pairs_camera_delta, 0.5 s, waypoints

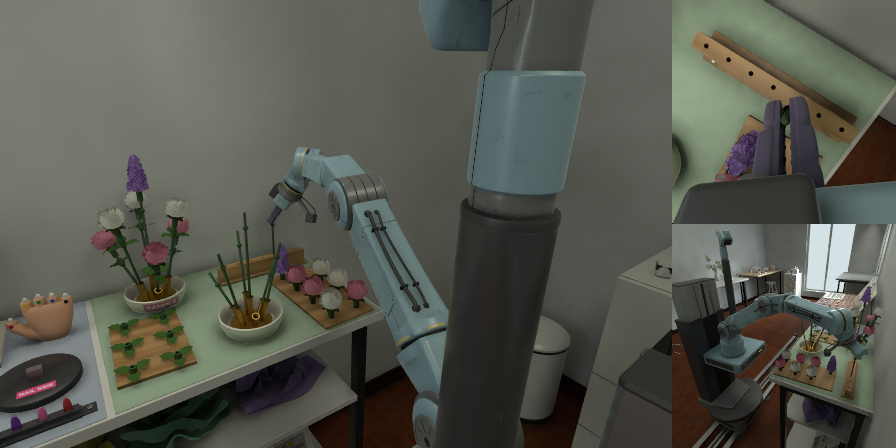R -178 -16 1138, -56 72 42, 25 -34 91, 5. Base. Camera 534, 0 -94 -35

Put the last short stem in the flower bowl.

position x=+46 y=-25 z=-61 rotation rx=+4.7 ry=-10.8 rz=-6.3 grip=-5 | base forward=+0 left=+0 turn_left=+0.0
